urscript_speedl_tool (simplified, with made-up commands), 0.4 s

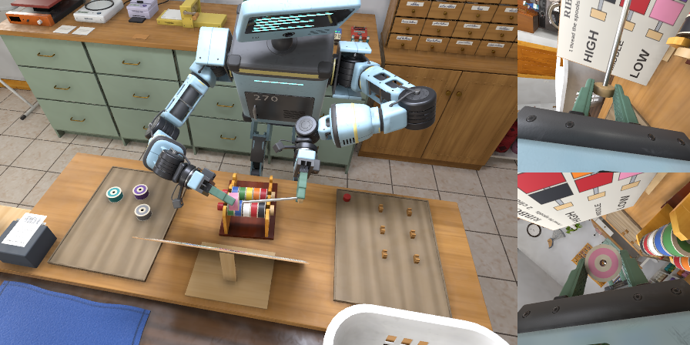R -79 750 594, 87 29 -41, 0 82 57, 51. L 116 742 605, -15 40 -90, -1 91 41, 30. Base. Camera 955, 0 73 68, 100 0 0

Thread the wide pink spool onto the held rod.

right: speedl(in_tool([0.000, 0.000, 0.000, 0.00, 0.00, 0.00]), a=5)
right: rq_move(160)
left: speedl(in_tool([0.013, -0.002, 0.001, 0.00, 0.00, 0.00]), a=5)
left: rq_move(255)
set_base([0.000, 0.000, 0.000])
